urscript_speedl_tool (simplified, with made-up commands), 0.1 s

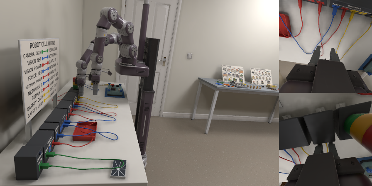R -398 455 1295, 0 100 0, -15 0 99, 22. L -251 371 1125, 0 100 0, -16 0 99, 35. Base. Camera 1322, 3 29 96, 99 -12 0

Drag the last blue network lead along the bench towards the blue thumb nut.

right: speedl(in_tool([-0.009, 0.090, -0.139, 0.00, 0.00, 0.00]), a=5)
right: rq_move(194)
left: speedl(in_tool([0.008, 0.185, -0.024, -0.01, -0.01, -0.35]), a=5)
left: rq_move(161)
set_base([0.000, 0.000, 0.00])
